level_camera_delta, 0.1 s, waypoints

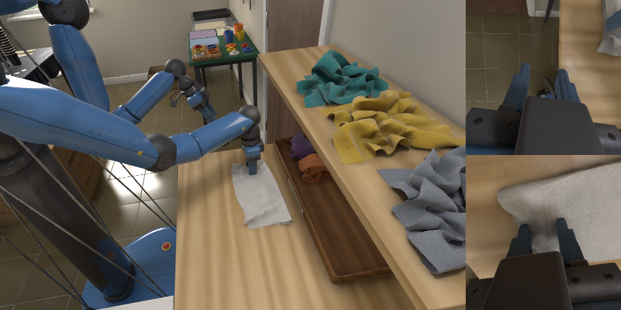R 18 654 692, 0 100 0, 20 0 -98, 37. L -124 528 868, 47 88 -1, -2 0 -100, 37. Base. Camera 668, -5 65 76, 100 8 0

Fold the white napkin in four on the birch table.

R499504499500500500499 L501501500501501500500 B500500500
